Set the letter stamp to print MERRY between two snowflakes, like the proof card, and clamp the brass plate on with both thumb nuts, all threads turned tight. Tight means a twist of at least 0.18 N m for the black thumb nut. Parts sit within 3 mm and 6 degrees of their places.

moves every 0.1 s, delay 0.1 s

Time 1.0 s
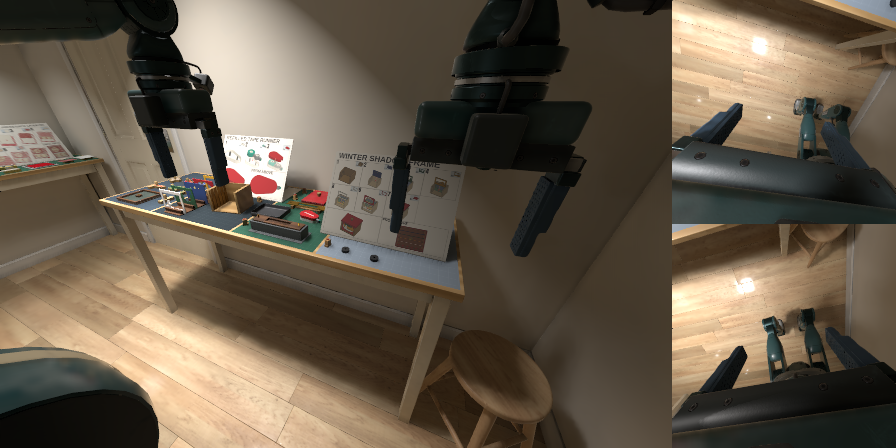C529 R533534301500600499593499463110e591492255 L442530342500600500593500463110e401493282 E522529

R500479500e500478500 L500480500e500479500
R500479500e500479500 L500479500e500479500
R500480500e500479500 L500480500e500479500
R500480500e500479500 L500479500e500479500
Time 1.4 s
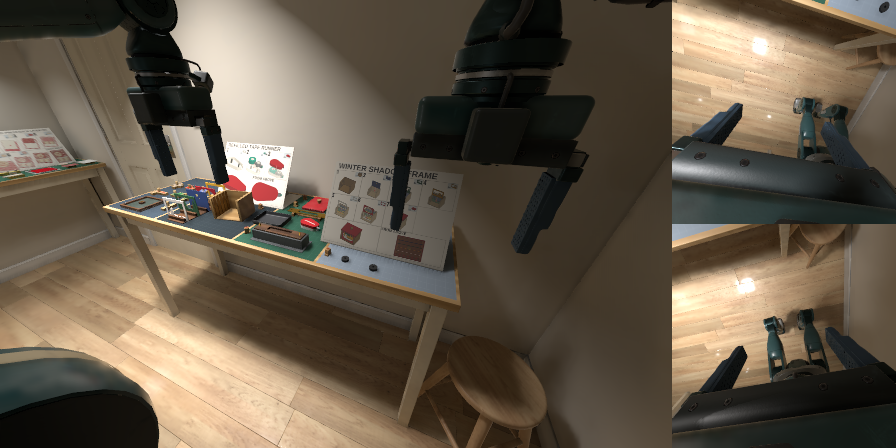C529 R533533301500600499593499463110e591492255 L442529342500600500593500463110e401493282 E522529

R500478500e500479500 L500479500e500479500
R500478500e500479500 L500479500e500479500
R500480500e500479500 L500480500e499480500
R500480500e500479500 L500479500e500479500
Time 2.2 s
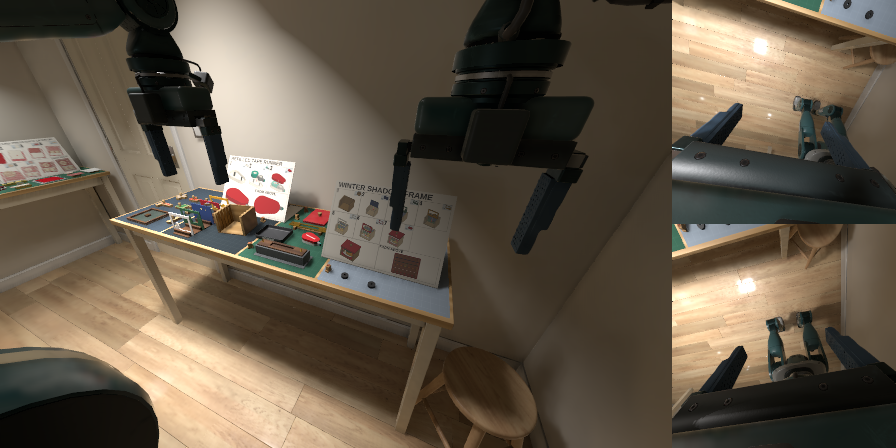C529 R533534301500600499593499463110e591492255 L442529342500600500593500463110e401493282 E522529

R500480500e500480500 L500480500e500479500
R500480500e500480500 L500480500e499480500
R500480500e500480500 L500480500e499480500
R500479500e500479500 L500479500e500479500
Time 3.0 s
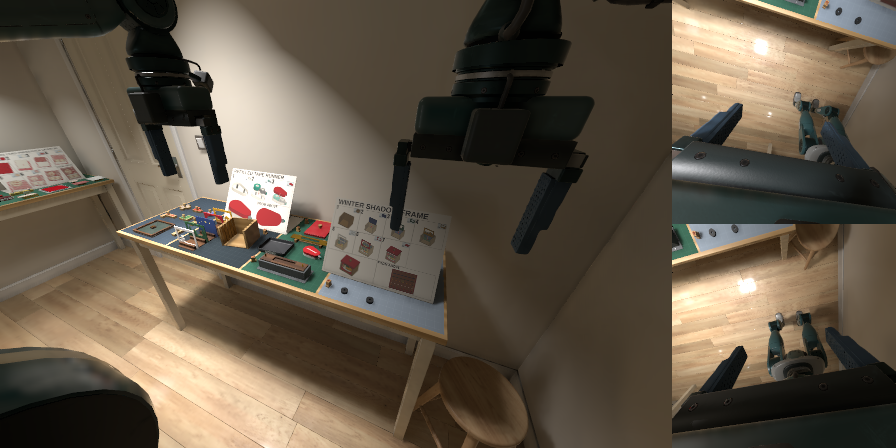C529 R533533301500600499593499463110e591491255 L442529342500600500593500463110e401492282 E522529

R500492500e501489501 L500492500e498489500
L500496500
hold
L500499500
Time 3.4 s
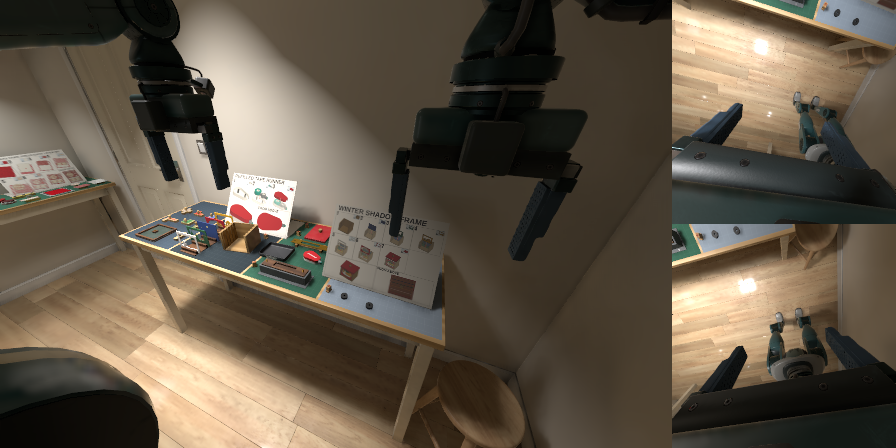C529 R533535301500600499593499463110e592493256 L442532342500600500593500463110e400494282 E522529

hold
hold
L493511497
L485523493
L477535490
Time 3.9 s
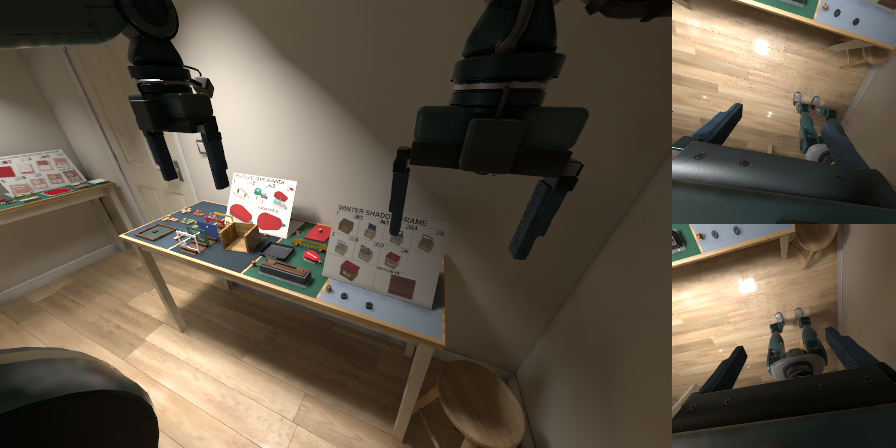C529 R533535301500600499593500463110e591493256 L441533341500600500593500463110e399495282 E522529

L473542488
L473547488
L475548488e472546491
L477548489e479533485
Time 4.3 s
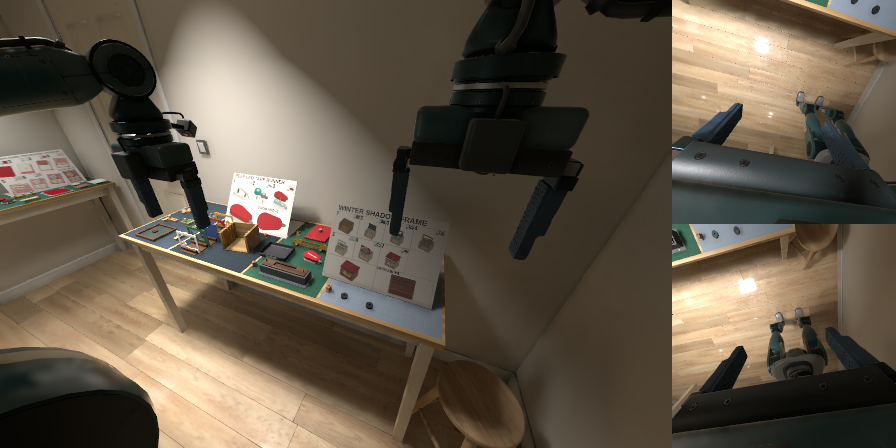C529 R533535301500600499593500463110e592493256 L431550337500600500593500463110e386510278 E522529

L479549490e486519480
L480550490
L483552491
L487554493
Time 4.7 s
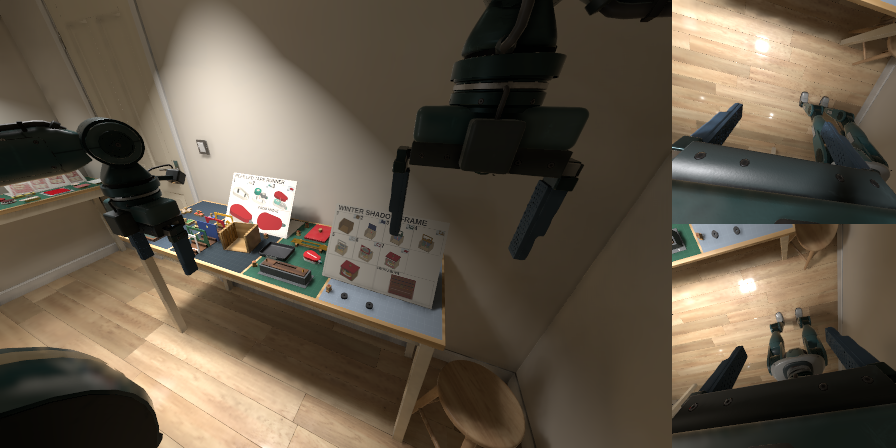C529 R533535301500600499593500463110e592493256 L422571332500600500593500462110e379520271 E522529

L493555495
L502554499
L512551503
L524547508
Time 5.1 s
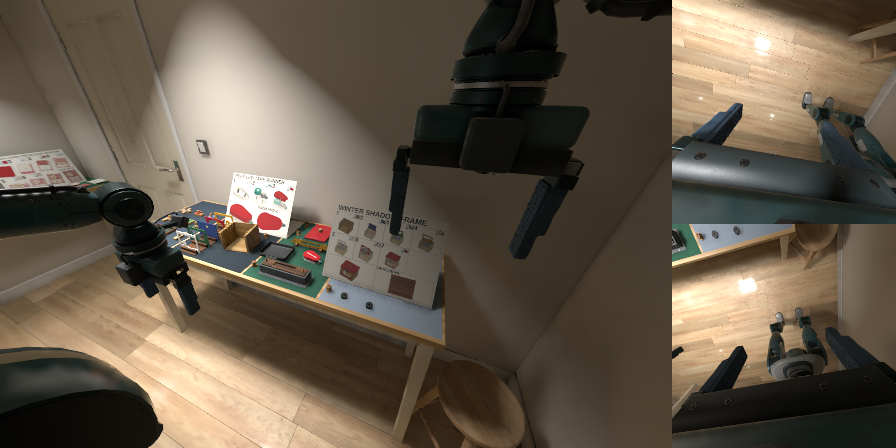C529 R533535301500600499593500463110e592493256 L419594331500600500593500463110e378522270 E522529

L534539513
L542530516
L547523518
L549516520e527572538
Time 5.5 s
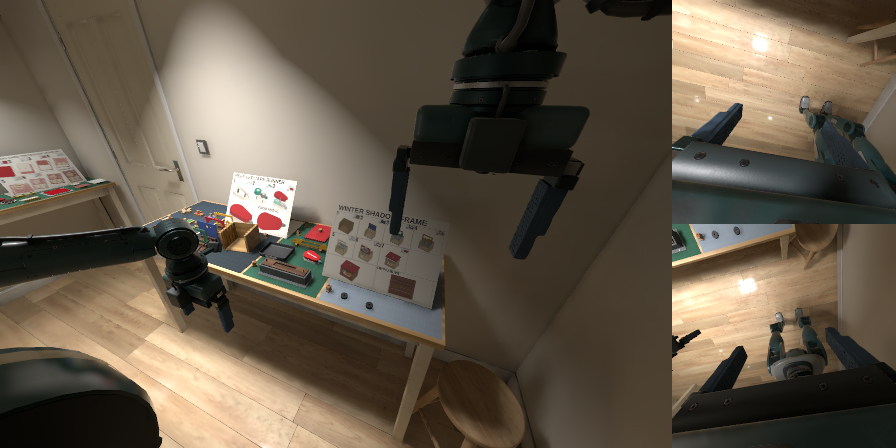C529 R533535301500600499593499463110e592493256 L432611335500600500593500463110e379542284 E522529

L551510521e536561538
L553506521e542549537
L553503520e546538535
L552500520500500500500
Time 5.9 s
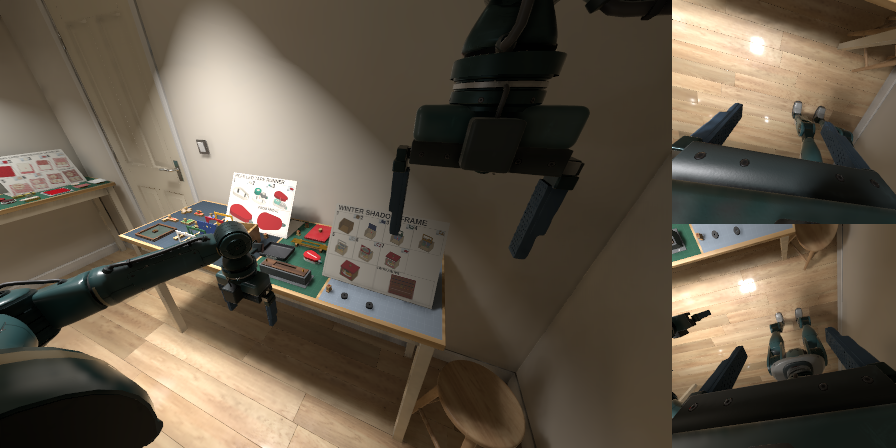C529 R533535301500600499593499463110e592493256 L453616344500600500593500463110e393569300 E522529

L551498521
L551497521e548507530
L551496520e544494529
L547494519e542491525
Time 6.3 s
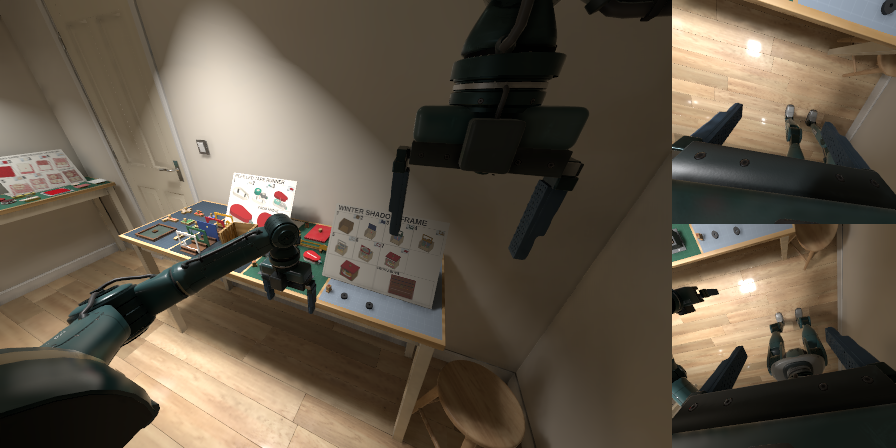C529 R533535301500600499593499463110e592493256 L475615353500600500593500463110e414578313 E522529

L541494517
L531496513
L521497509
L511498504
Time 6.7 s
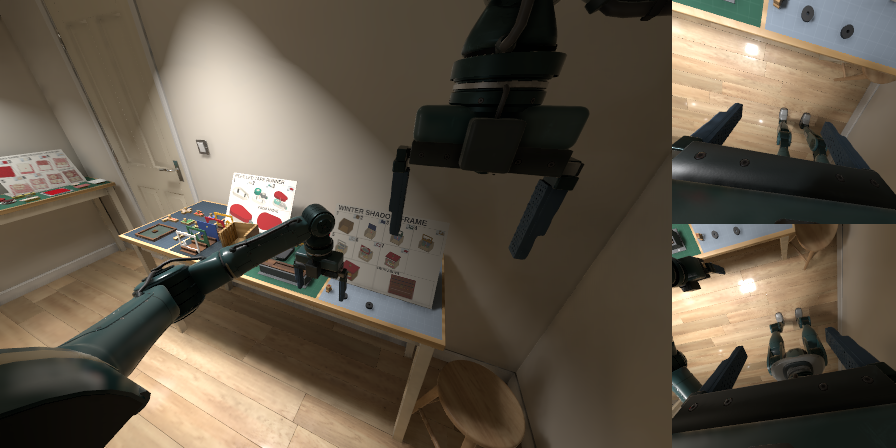C529 R533535301500600499593499463110e591493256 L491613359500600500593500463110e430575322 E522529

hold
hold
hold
hold
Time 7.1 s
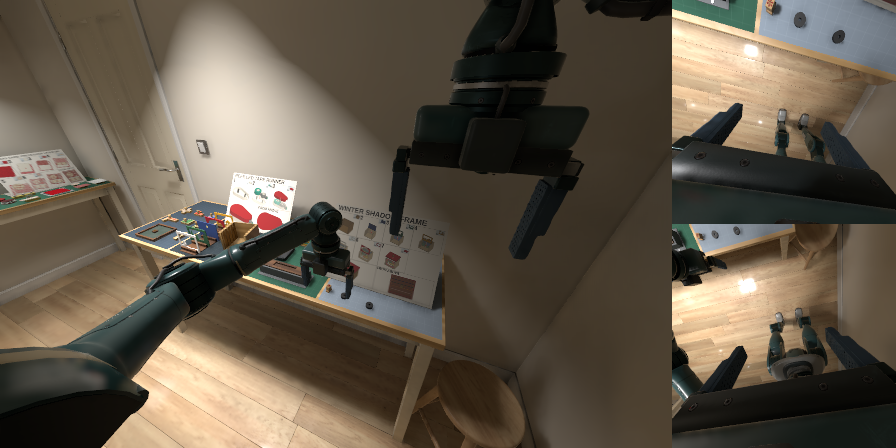C529 R533535301500600499593499463110e592493256 L495613361500600500593500463110e433575323 E522529

R500491500500508500460
R500482500500515500460
R500481500501515500460 L500500500
R500486500501511500460
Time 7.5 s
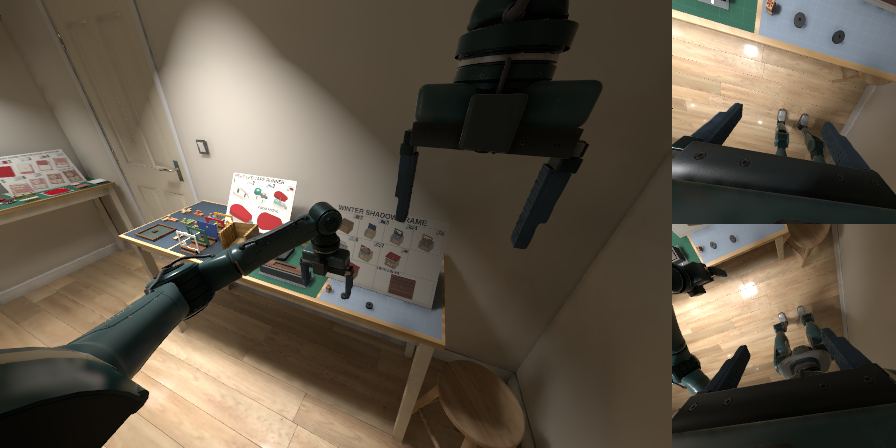C529 R533530301500600500587500451096e590491255 L495613361500600500593500463110e433575323 E522529

R500492500500506500460
R500498500500502500460
R500500500500500500461
hold
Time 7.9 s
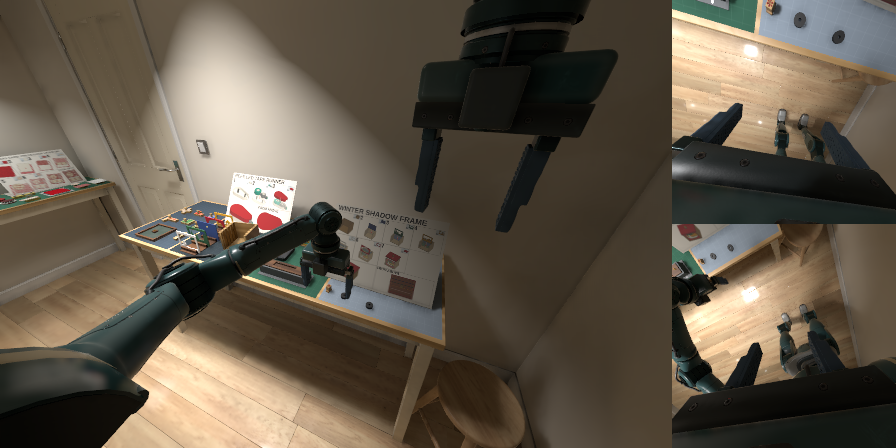C529 R533528301500600500583500444060e589489253 L495613361500600500593500463110e433575323 E522529

hold
hold
hold
hold
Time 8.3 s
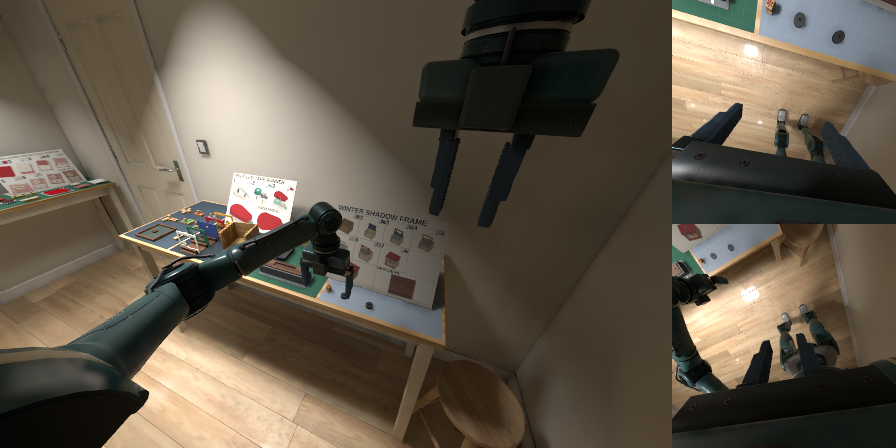C529 R533528301500600500583500444035e589489253 L496613361500600500593500463110e433575323 E522529

hold
B501502499
B502504498
B503507497
B503509496
B504512495
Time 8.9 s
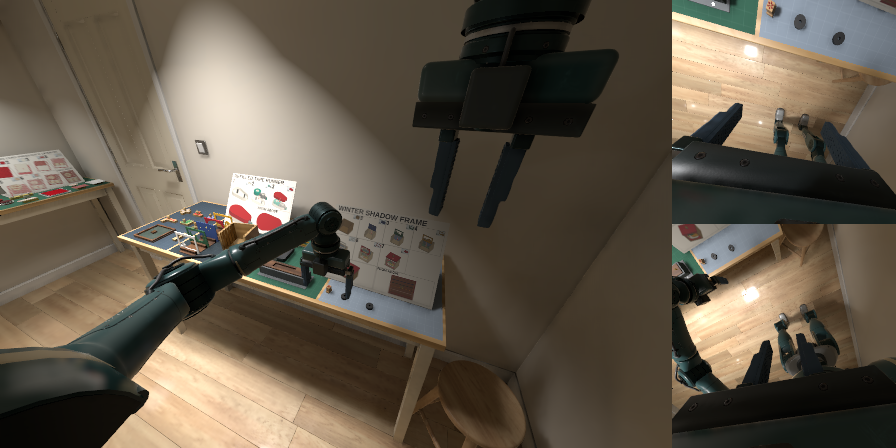C529 R533528301500600500583500444035e589489253 L495613361500600500593500463110e433575323 E522529

B505514493
B507516492
B507517492
B508519491
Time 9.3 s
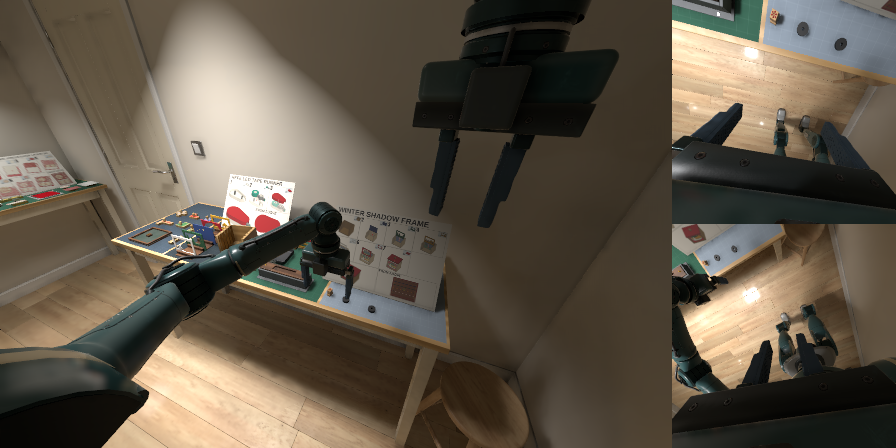C529 R533528301500600500583500444035e589489253 L496613361500600500593500463110e433575323 E522529

B509522490
B510524489
B510526488
B511527487
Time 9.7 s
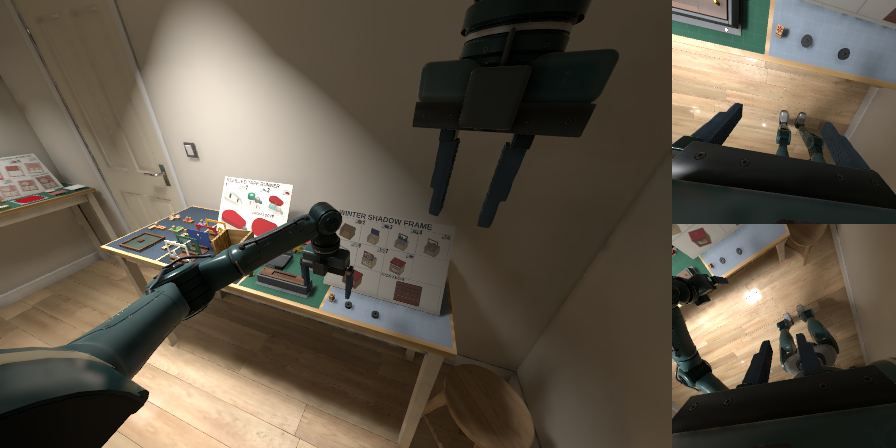C529 R533528301500600500583500444035e589489253 L495613361500600500593500463110e433575323 E522529

B512529486
B512531485
B513532485
B514533484
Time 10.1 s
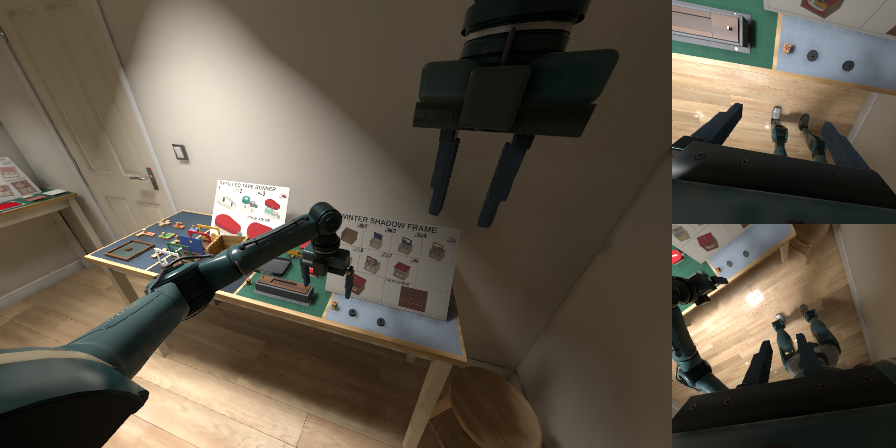C529 R533528301500600500583500444035e589489253 L495613361500600500593500463110e433575323 E522529

B514535484
B515536483
B515537482
B516538482
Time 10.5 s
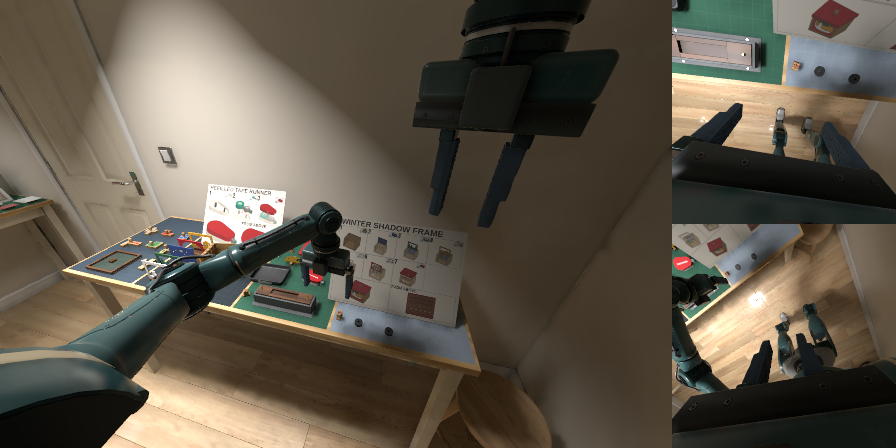C529 R533528301500600500583500444035e589489253 L495613361500600500593500463110e433575323 E522529

B516539482
B516540481
B516540481
B517540481
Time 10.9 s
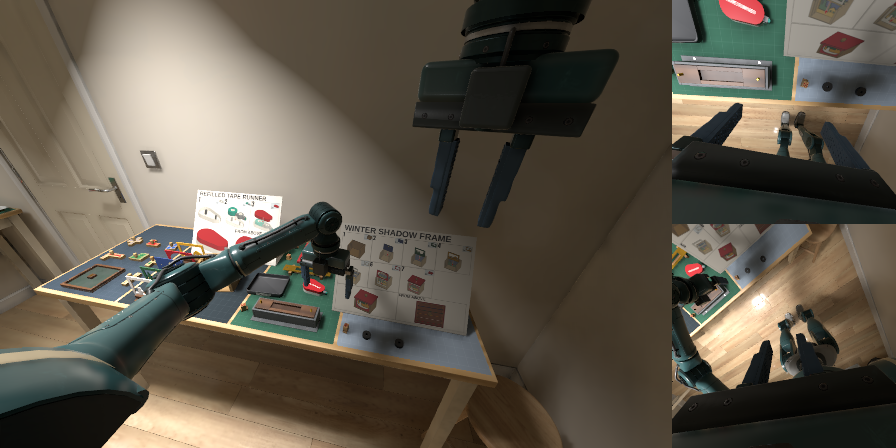C529 R533528301500600500583500444035e589489253 L496613361500600500593500463110e433575323 E522529

B517541481
B517541480
B517541480
B517541480
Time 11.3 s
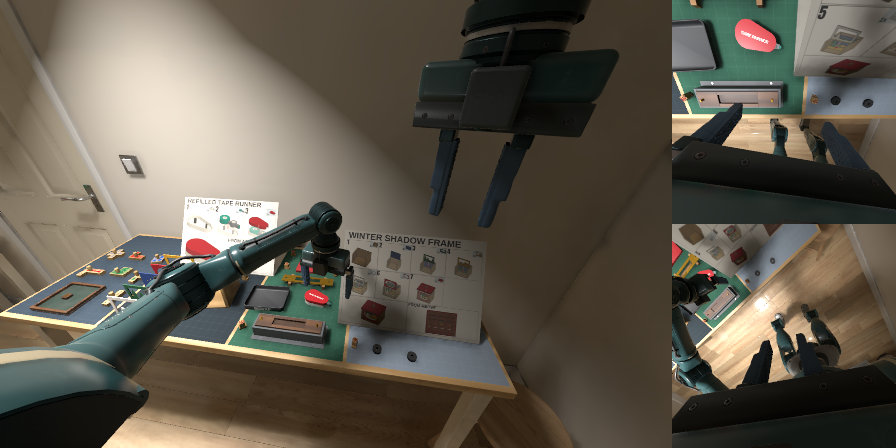C529 R533528301500600500583500444035e588489254 L495613361500600500593500463110e432575325 E522529

B517541481
B517541481
B516540481
B516540481
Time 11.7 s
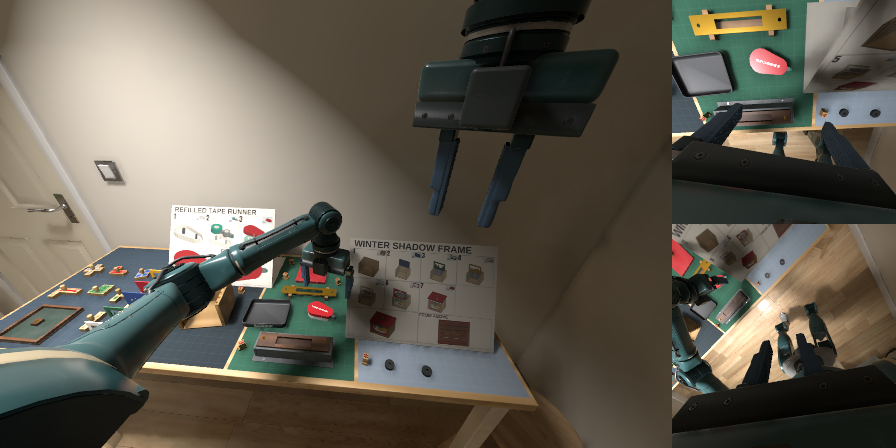C529 R533528301500600500583500444035e589489253 L496613361500600500593500463110e433575323 E522529

B516539482
B516538482
B516538482
B515537483
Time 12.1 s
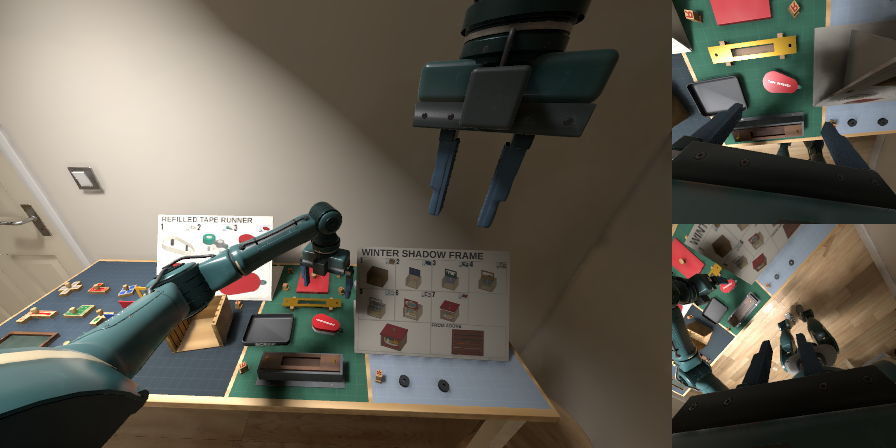C529 R533528301500600500583500444035e589489253 L496613361500600500593500463110e433575323 E522529

B514535483
B514534484
B513533484
B513531485
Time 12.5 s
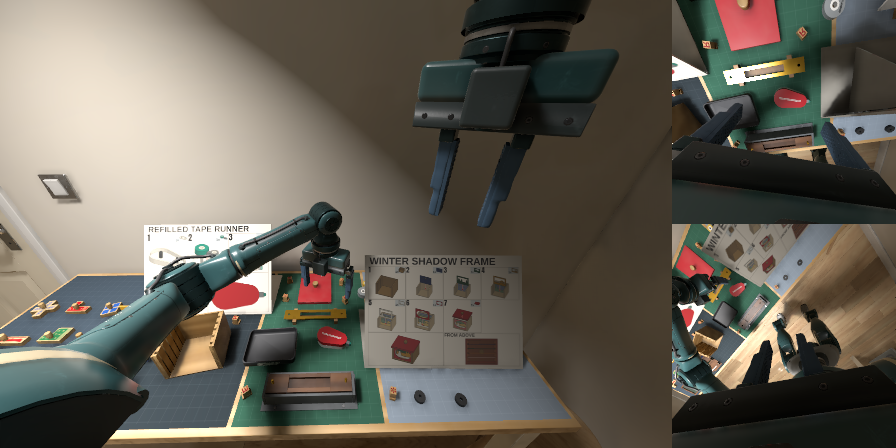C529 R533527301500600500583500444035e589489253 L496613361500600500593500463110e433575323 E522529

B512529486
B511528487
B510526488
B510524489
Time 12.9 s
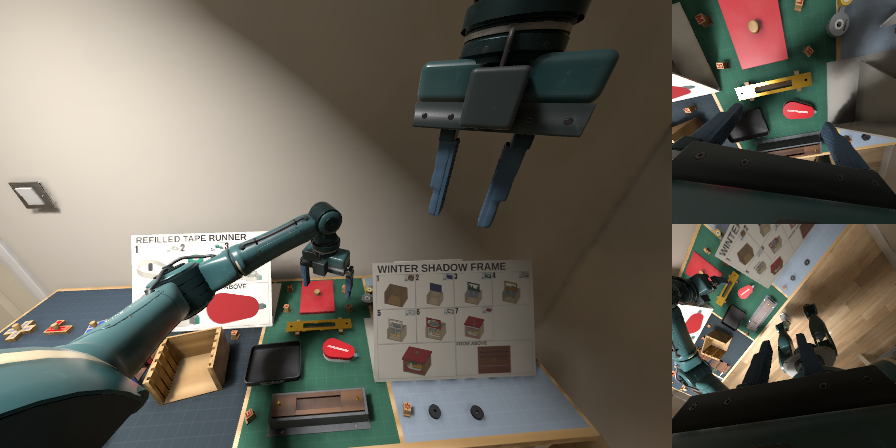C529 R533528301500600500583500444035e589489253 L495613361500600500593500463110e433575323 E522529

B509523490
B508521490
B508519491
B507516492
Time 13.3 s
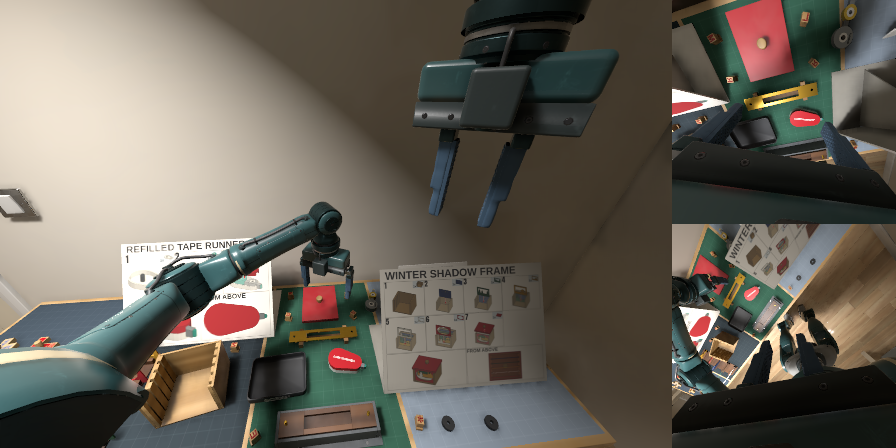C529 R533528301500600500583500444035e589489253 L495613361500600500593500463110e433575322 E522529

B506514493
B504512494
B504510496
B503507497
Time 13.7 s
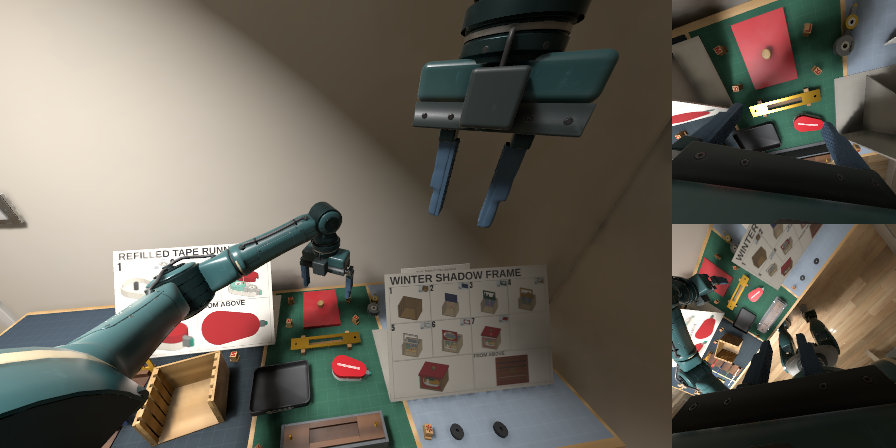C529 R533528301500600500583500444035e589489253 L495613361500600500593500463110e433575323 E522529

B502505498
hold
hold
hold
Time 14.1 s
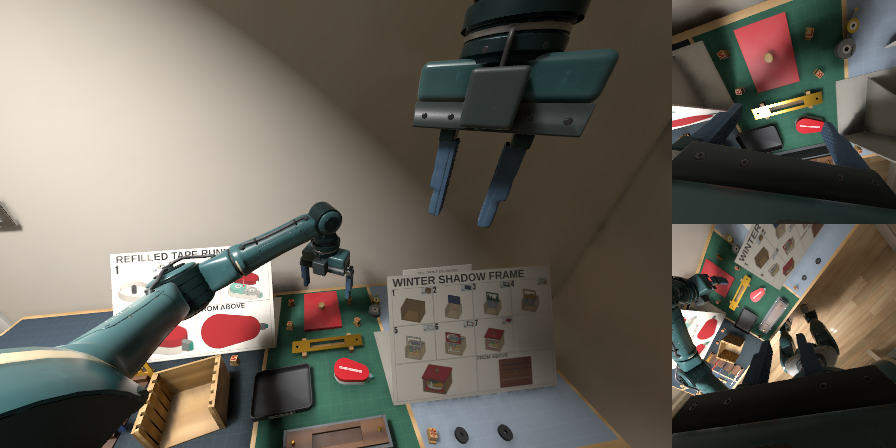C529 R533528301500600500583500444035e589489253 L495613361500600500593500463110e433575322 E522529

hold
hold
hold
hold
E497506
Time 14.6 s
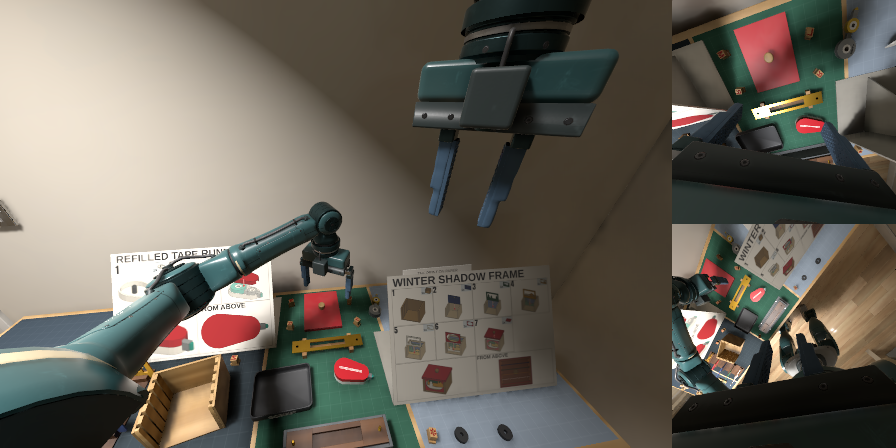C529 R533528301500600500583500444035e589489253 L496613361500600500593500463110e433575323 E522529

E489526
E479548
E475559
E480547
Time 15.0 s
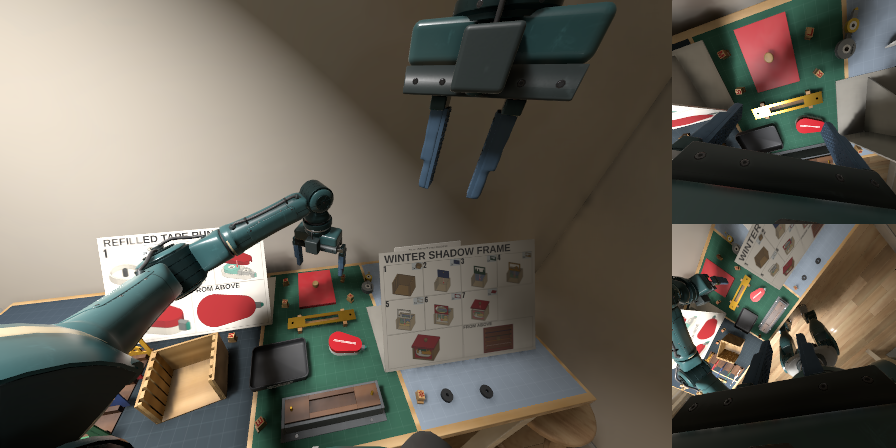C536 R529525303500600500586500449035e588487258 L489610361500600500595500467110e428572320 E519536

hold
hold
hold
hold
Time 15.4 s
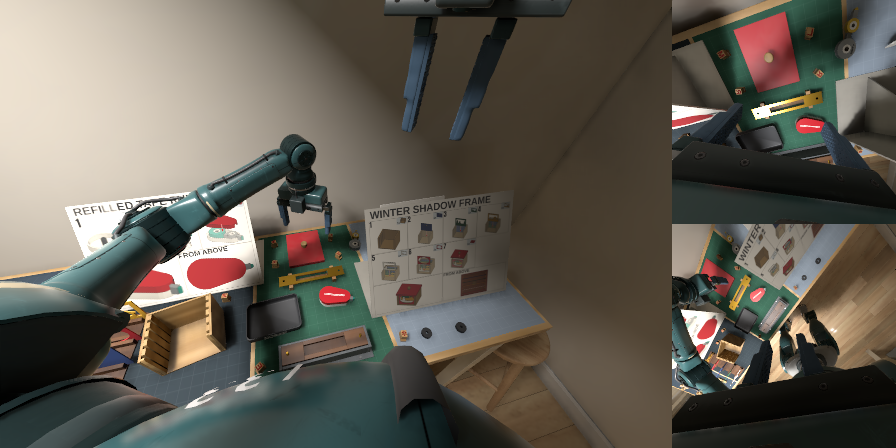C543 R525522306500600500588500453035e586484264 L481607362500600500596500473110e424569317 E516543

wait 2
L510503489500503500481
L521507477500507500460
L532510466500515500460e508504501
L538512460500522500460e511501503
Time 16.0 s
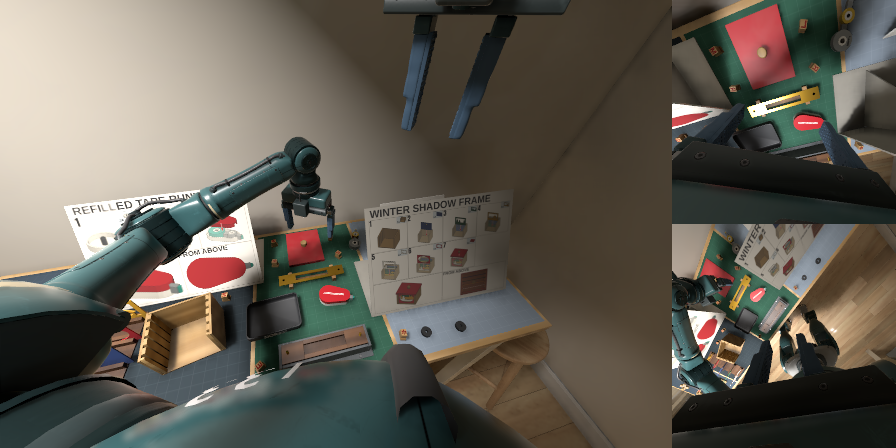C543 R525522306500600500588500453035e586484264 L486608357500600500595500468100e425571316 E515543

L540514458500525500460e517505503
L541515458500526500460e522510501
L541515458499526500461e527511501
L542516458499526500500
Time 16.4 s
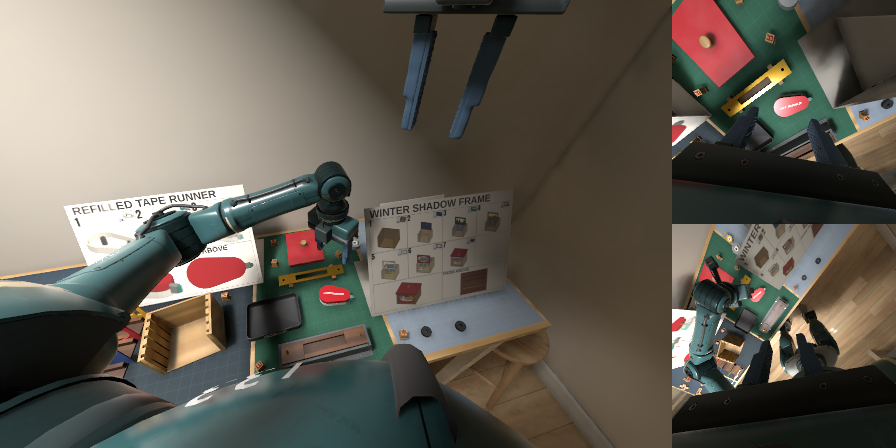C543 R525522306500600500588500453035e586484264 L500613342500600501581501442069e432573318 E515543

L542518461500526499500
L542518463500525499500
L535515470500521500500
L526512479500516500500
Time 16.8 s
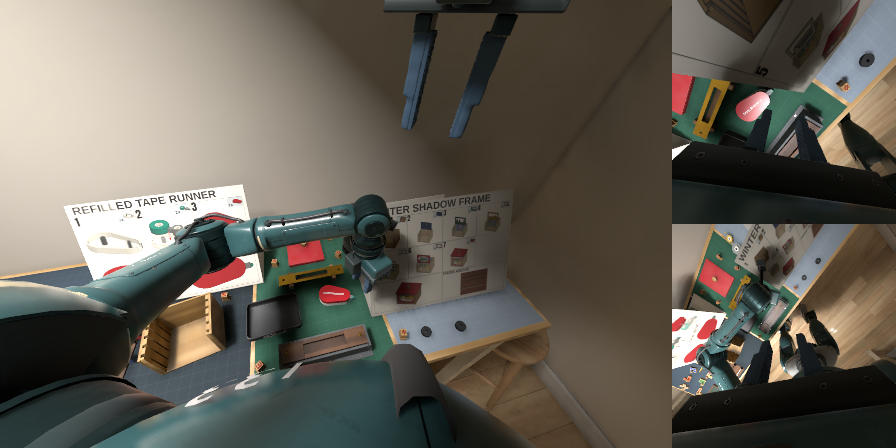C543 R525522306500600500588500453035e586484264 L520621323500600500550500413034e446578317 E515543

L519510486500511499500
L516508488500509499500
L515508489500509500500
L516508489500509500500
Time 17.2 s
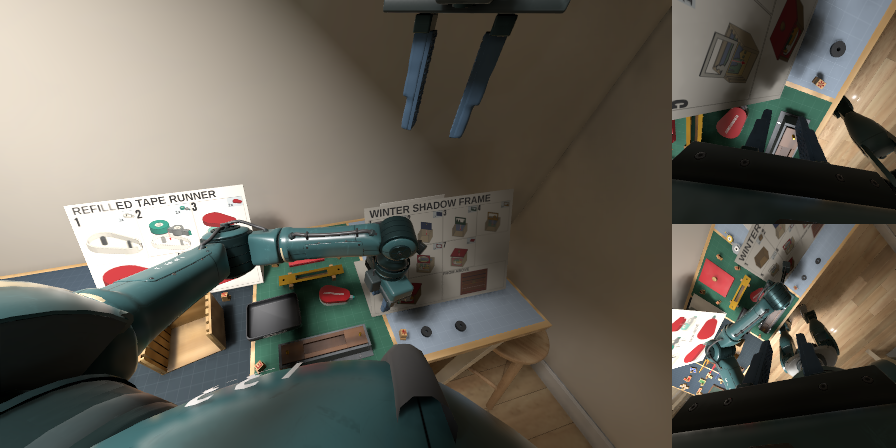C543 R525522306500600500588500453035e586484264 L529626316500600500532500405034e454579316 E515543

L519510488500510500500
L522513486500512500500
L525517483500514500500
L527520483500514500500
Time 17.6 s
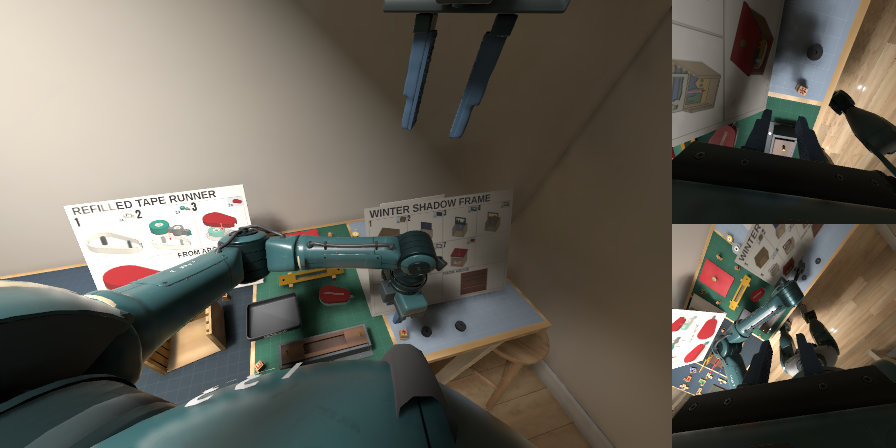C543 R525522306500600500588500453035e586484264 L537630311500600500517500401034e462580314 E515543

L521519487500509500500
L513517493500504499500
L505511497
hold
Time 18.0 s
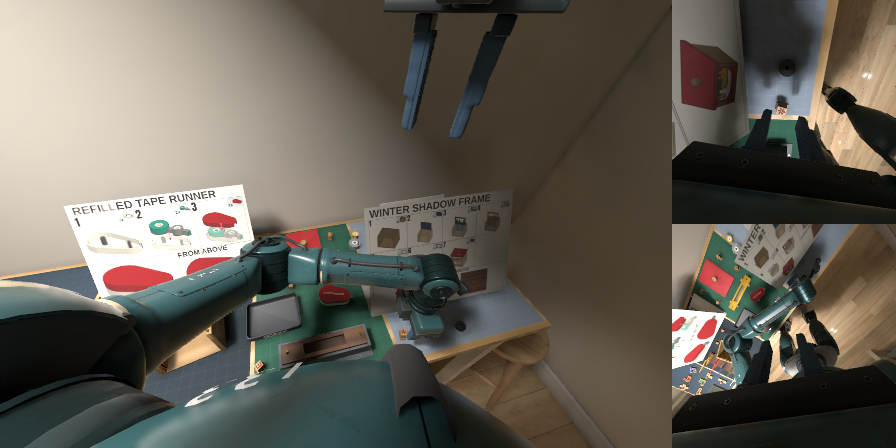C543 R525522306500600500588500453035e586484264 L545638306499600500504500400034e471583310 E515543

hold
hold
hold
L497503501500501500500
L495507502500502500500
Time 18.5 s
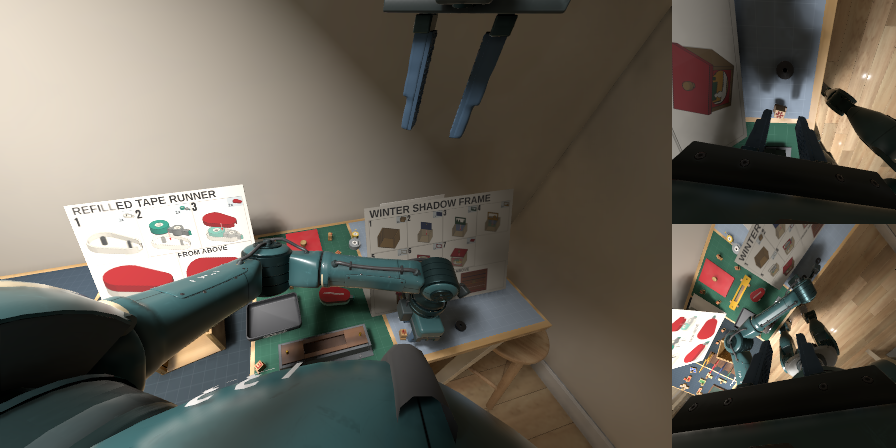C543 R525522306500600500588500453035e586484264 L546639305500600500503500400034e471583309 E515543

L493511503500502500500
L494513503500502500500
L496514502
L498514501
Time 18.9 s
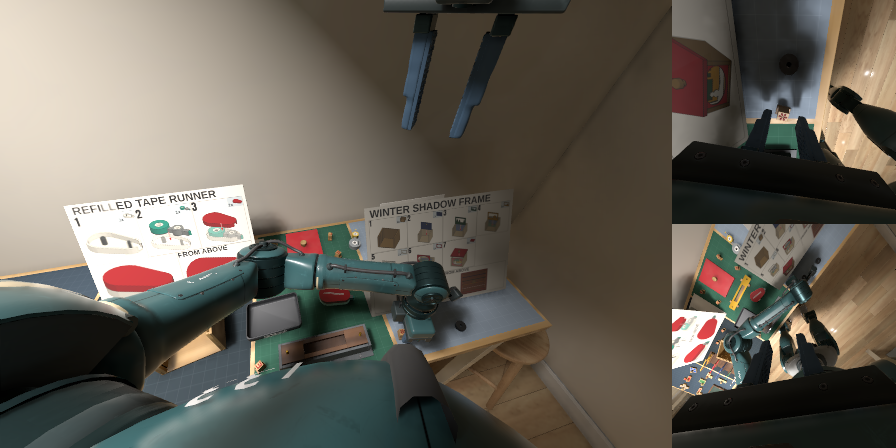C543 R525522306500600500588500453035e586484264 L543644306500600500500500400034e469584309 E515543

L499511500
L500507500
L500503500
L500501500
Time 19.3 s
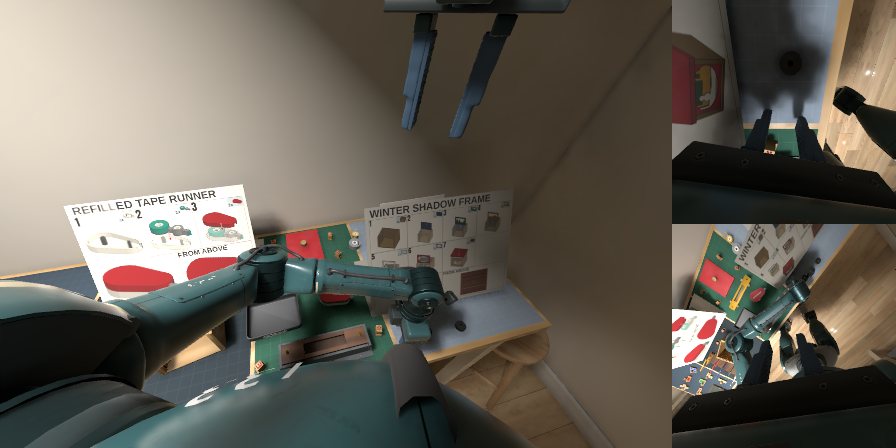C543 R525522306500600500588500453035e586484264 L543648306500600500500500400034e468586308 E515543

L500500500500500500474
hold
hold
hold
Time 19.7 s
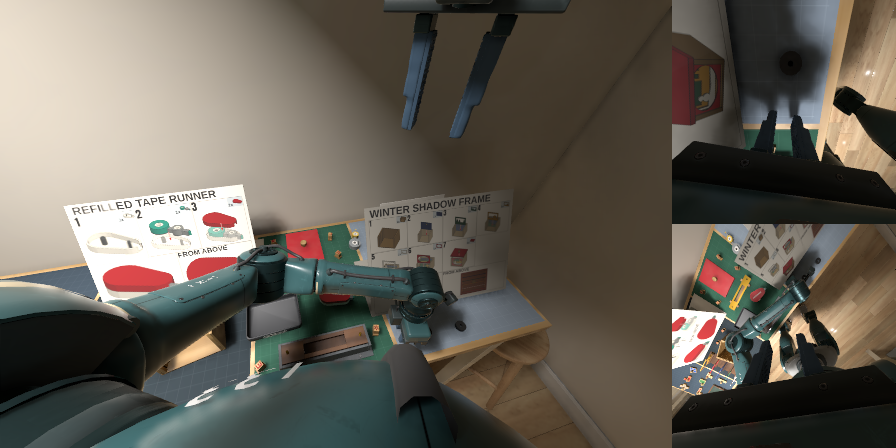C543 R525522306500600500588500453035e586484264 L543648306500600500500500400016e468586308 E515543

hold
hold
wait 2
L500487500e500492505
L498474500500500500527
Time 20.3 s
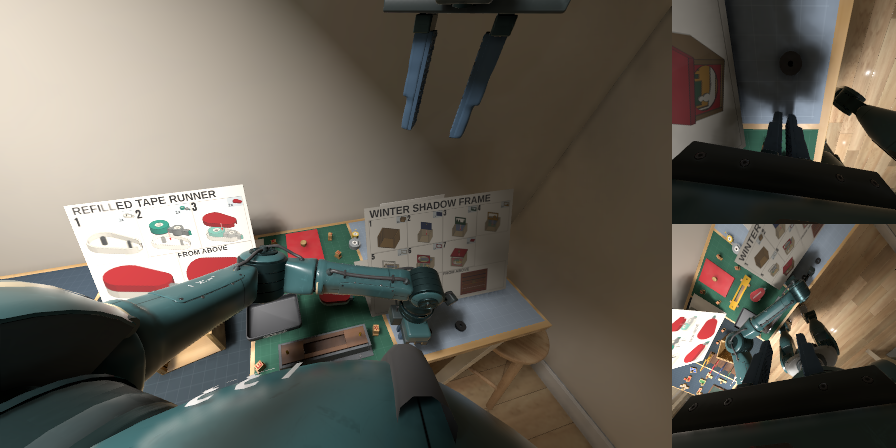C543 R525522306500600500588500453035e586484264 L543648306500600500500500400006e468586308 E515543

L488465503
L475466505
L466480507
L464498507
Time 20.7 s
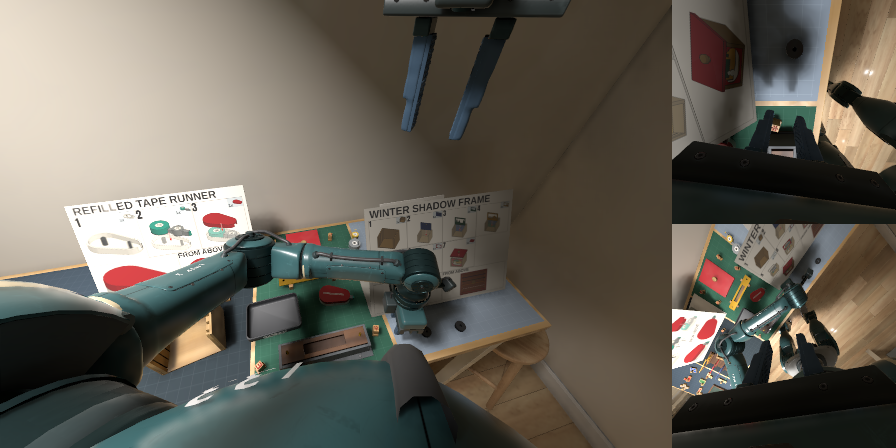C543 R525522306500600500588500453035e586484264 L536635308501600500500500400033e463582313 E515543

L474511504
L488515502500501501500
L497510500
L499504500
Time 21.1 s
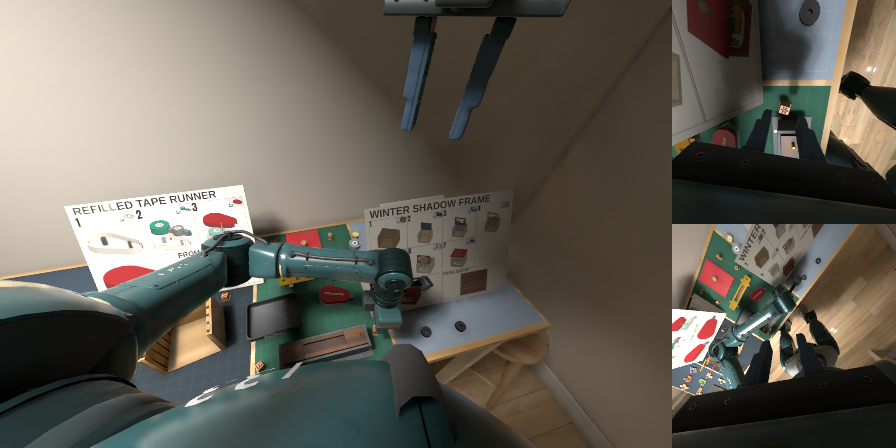C543 R525522306500600500588500453035e586484264 L527638309500600500499500400033e453583314 E515543

hold
hold
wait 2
L500504500500502500500
L500508500500504500500
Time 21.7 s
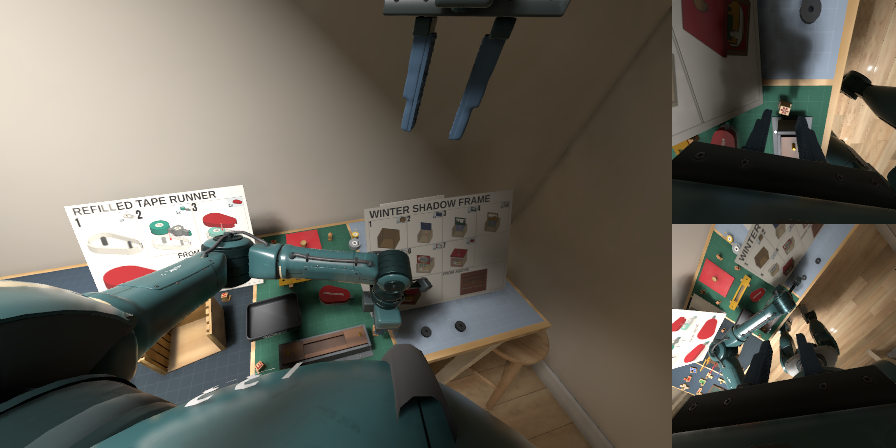C543 R525522306500600500588500453035e586484264 L527639309500600500499500400033e452583314 E515543

L500513499500504500500
L500515499500504500500
L499516499
L500514500
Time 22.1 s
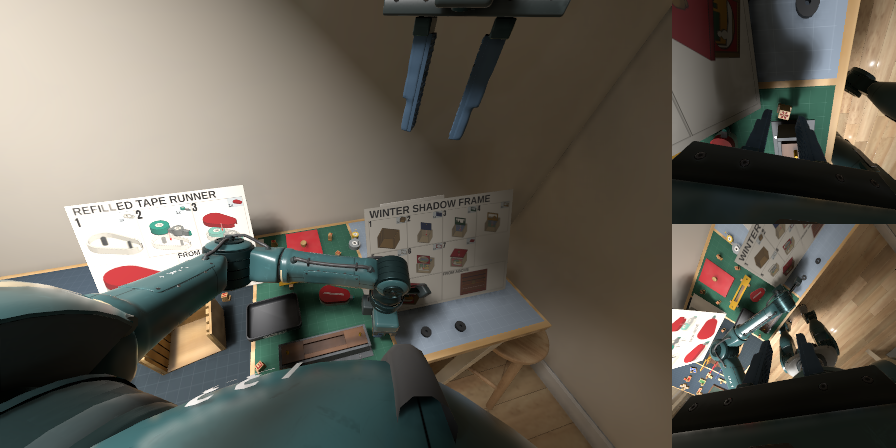C543 R525522306500600500588500453035e586484264 L527644309500600500494500400033e452584313 E515543

L500511500
L500507500
hold
hold
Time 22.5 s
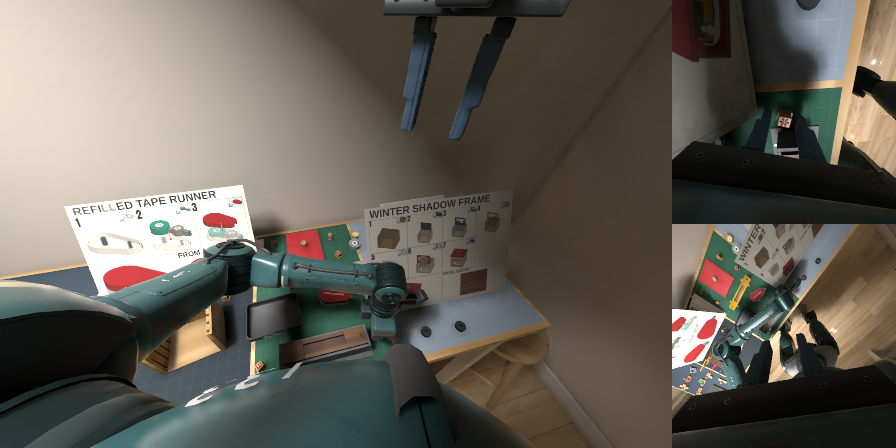C543 R525522306500600500588500453035e586484264 L527649309500600500493500400033e453586311 E515543

L500500500500500500475
hold
hold
hold
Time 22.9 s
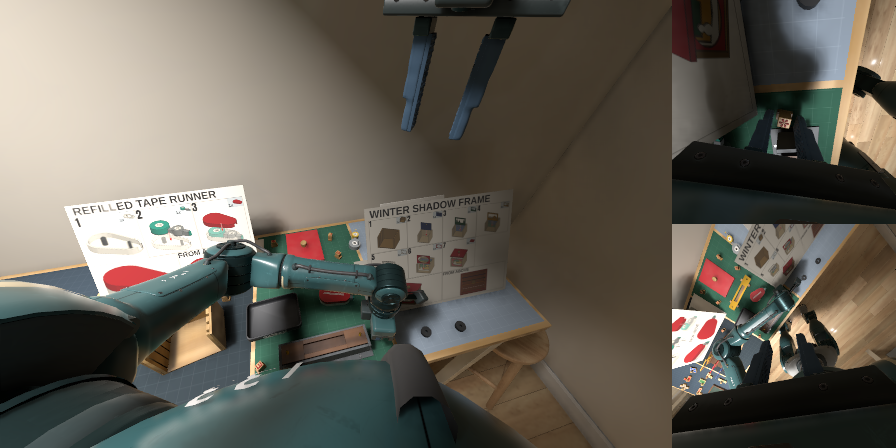C543 R525522306500600500588500453035e586484264 L527649309500600500493500400029e453586311 E515543

hold
hold
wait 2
L500486500
L499471500
